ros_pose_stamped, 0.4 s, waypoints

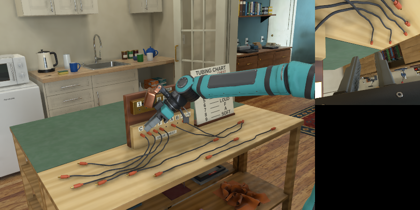R 518 -381 158, 73 -11 -67, 13 99 -1, 26. Base. Camera 610 638 568, -13 -95 -30, -99 14 -4
pose: {position: {x: 0.5182, y: -0.3809, z: 0.1577}, orientation: {x: 0.059, y: 0.912, z: -0.032, w: 0.405}}
gripper: {position: 0.0256}
base: {forward: 0.0000, left: 0.0000, turn_left: 0.000}

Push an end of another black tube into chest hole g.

pose: {position: {x: 0.5668, y: -0.3114, z: 0.0694}, orientation: {x: -0.212, y: 0.889, z: 0.092, w: 0.395}}
base: {forward: 0.0000, left: 0.0001, turn_left: 0.000}
